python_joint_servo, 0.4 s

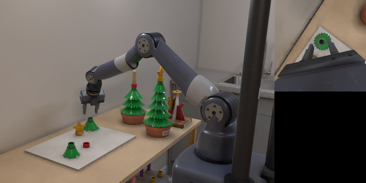R joints 5 62 52 -20 45 -136, 741 -111 105, 36 -27 -89, -61 -80 0, 48. Torso joints 566. Base. Camera -239 1067 588, 50 -83 -24, -85 -52 3
arm.servo_j([0.086, 1.081, 0.907, -0.342, 0.784, -2.377])
arm.gripper.move(0.048)
torso.move(0.566)
base.move(0.000, 0.000, 0.000)

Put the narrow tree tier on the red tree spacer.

arm.servo_j([0.088, 1.085, 0.902, -0.341, 0.782, -2.379])
